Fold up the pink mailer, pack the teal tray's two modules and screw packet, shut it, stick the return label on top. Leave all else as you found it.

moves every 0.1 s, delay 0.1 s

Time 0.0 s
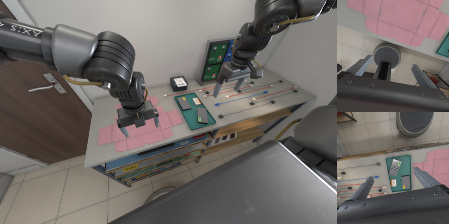C548 R562580353500600500408500461110e607489315 L471596313500600500592500540110e417501292

hold
B505500500
B519500500
B534500500
B543500500
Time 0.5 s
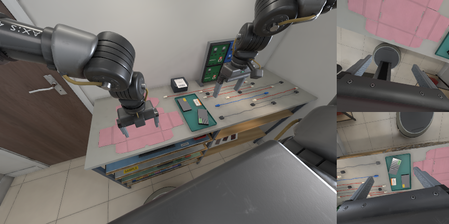C548 R561579354500600501408500461110e607489316 L470595314500600501592500540110e417501292

L497503506 B544500500
B534500500
B518500500
R503496491
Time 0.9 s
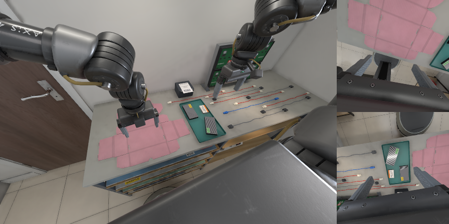C549 R562581353500600499408500461110e609489311 L471597312500600499592500540110e419500288

hold
hold
hold
hold
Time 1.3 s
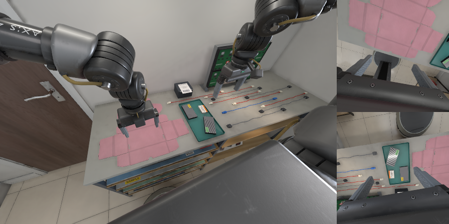C548 R561579354500600501408500461110e606489318 L470595314500600501592500540110e416501294

hold
hold
hold
hold
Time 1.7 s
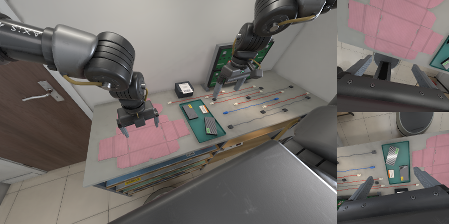C548 R562580353500600500408500461110e607489315 L470596313500600500592500540110e418501292

hold
hold
hold
R502500500
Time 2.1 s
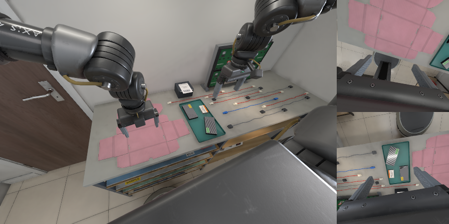C548 R562580353500600500408500461110e607489315 L471596313500600500592500540110e418501291

R506499499501501501500
R509500501502503503500
R511502503502504504500e516507491
R514504504502504504500e518508489
